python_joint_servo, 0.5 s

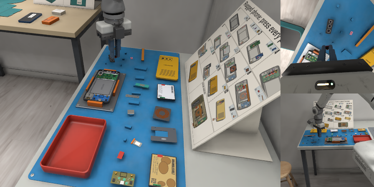R joints -35 49 92 0 39 -78, 542 338 57, 0 0 -100, 93 38 0, 10. Torso joints 545. Camera 502 -311 407, 17 75 -64, 98 -18 5
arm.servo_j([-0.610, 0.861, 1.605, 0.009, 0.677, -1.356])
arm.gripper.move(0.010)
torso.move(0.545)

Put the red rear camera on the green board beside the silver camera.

arm.servo_j([-0.540, 0.761, 1.860, 0.004, 0.527, -0.761])
arm.gripper.move(0.008)
